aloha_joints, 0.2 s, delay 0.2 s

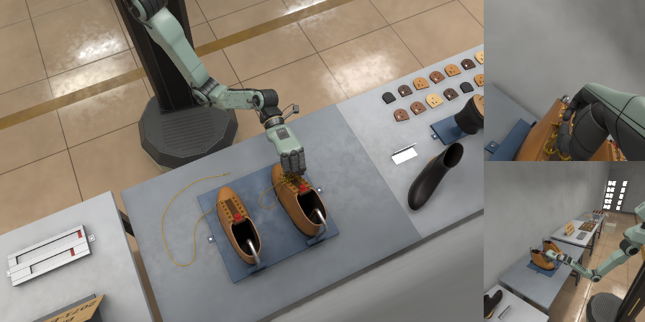R joints -38 27 105 -38 -60 24, 715 351 150, 69 4 -73, 72 12 69, 0, tips 22 43 128, 24 70 131, 8 53 89, -14 49 79. Torso joints 460. Camera 1082 100 1236, -38 8 -92, 23 97 -2
[-0.667, 0.478, 1.834, -0.656, -1.045, 0.420, 0.00, 0.022, 0.043, 0.128, 0.024, 0.070, 0.131, 0.008, 0.053, 0.089, -0.014, 0.049, 0.079, 0.460]

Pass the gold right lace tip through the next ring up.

[-0.778, 0.563, 1.677, -0.958, -1.154, 0.434, 0.00, 0.022, 0.043, 0.128, 0.024, 0.070, 0.131, 0.008, 0.053, 0.089, -0.014, 0.049, 0.079, 0.460]
